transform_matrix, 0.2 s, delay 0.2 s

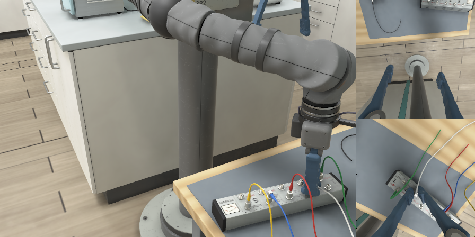R 723 -133 57, 7 6 -100, 65 -76 0, 10. L 416 2 262, 0 0 -100, -24 -97 0, 124. Camera 1103 -607 546, -77 37 -52, 43 90 -1
right matrix: 0.760 0.646 0.069 0.723 0.644 -0.763 0.056 -0.133 0.088 0.002 -0.996 0.057; gripper: 0.010
left matrix: 0.971 -0.239 -0.001 0.416 -0.239 -0.971 -0.002 0.002 0.000 0.002 -1.000 0.262; gripper: 0.124

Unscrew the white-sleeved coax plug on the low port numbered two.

right matrix: 0.764 0.641 0.068 0.722 0.639 -0.767 0.055 -0.134 0.087 0.002 -0.996 0.057; gripper: 0.020
left matrix: 0.971 -0.239 0.000 0.416 -0.239 -0.971 -0.001 0.002 0.000 0.001 -1.000 0.262
